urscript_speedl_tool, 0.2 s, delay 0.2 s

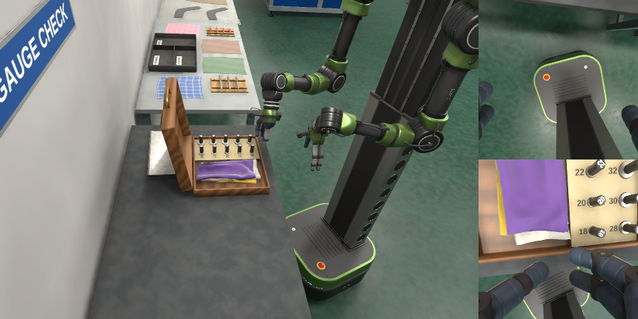R 150 827 1078, -14 98 12, -13 -14 98, 17, tips 0 -17 144, 12 18 146, -12 17 146. L 350 855 1014, 1 100 1, -12 -1 99, 118, tips 0 68 146, 12 -67 148, -12 -67 147. Base. Camera 1015, 5 66 75, 100 -7 0

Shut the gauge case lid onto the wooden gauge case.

speedl(in_tool([0.048, 0.020, -0.044, -0.24, 0.26, -0.45]), a=5) # right
rq_move(212) # right
set_thumb([0.000, 0.000, 0.000]) # right
set_index([0.000, 0.000, 0.000]) # right
set_middle([0.000, 0.000, 0.000]) # right
speedl(in_tool([-0.022, -0.109, 0.002, -0.02, 0.06, 0.00]), a=5) # left
rq_move(0) # left
set_thumb([0.000, 0.000, 0.000]) # left
set_index([0.000, 0.000, 0.000]) # left
set_middle([0.000, 0.000, 0.000]) # left
set_base([0.000, 0.000, 0.00])
